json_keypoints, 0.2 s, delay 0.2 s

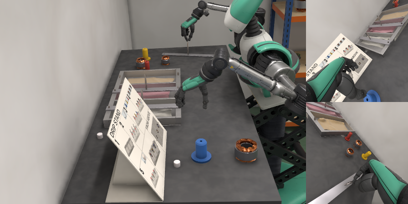R 340 -583 113, 1 -1 -100, 96 27 0, 0, tips 15 40 124, 16 54 125, 6 43 74, -10 41 66, -21 39 60. L 419 431 198, 0 0 -100, -90 44 -1, 71, tips 15 -4 125, 21 -90 126, 4 -90 126, -13 -90 122, -27 -92 108. Base. Camera 539 1632 845, 2 -89 -46, -100 1 -7
{"right": {"points": [339.5, -581.9, 233.2, 330.7, -585.7, 113.2, 350.0, -580.3, 113.2], "thumb": [15.3, 40.3, 123.8], "index": [16.4, 54.1, 125.2], "middle": [6.5, 43.5, 74.5], "ring": [-10.1, 40.6, 65.8], "little": [-21.3, 38.7, 59.8]}, "left": {"points": [418.2, 432.0, 317.8, 378.0, 451.3, 197.5, 459.5, 411.6, 198.0], "thumb": [14.9, -3.9, 124.7], "index": [21.5, -89.5, 126.0], "middle": [3.8, -89.7, 125.8], "ring": [-12.9, -90.1, 121.7], "little": [-27.3, -91.9, 108.3]}, "base": [0.0, 0.0, 0.000]}

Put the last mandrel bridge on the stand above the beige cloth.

{"right": {"points": [339.5, -581.9, 233.2, 329.4, -586.0, 113.2, 351.2, -580.0, 113.3], "thumb": [15.3, 33.6, 124.0], "index": [15.4, 59.8, 125.3], "middle": [6.5, 43.5, 74.6], "ring": [-10.3, 40.7, 66.0], "little": [-21.0, 38.8, 59.9]}, "left": {"points": [418.4, 432.1, 317.7, 378.2, 451.4, 197.5, 459.5, 411.8, 198.0], "thumb": [15.0, -3.9, 124.7], "index": [21.5, -89.7, 126.0], "middle": [3.8, -89.9, 125.8], "ring": [-12.8, -90.3, 121.7], "little": [-27.5, -91.4, 108.7]}}
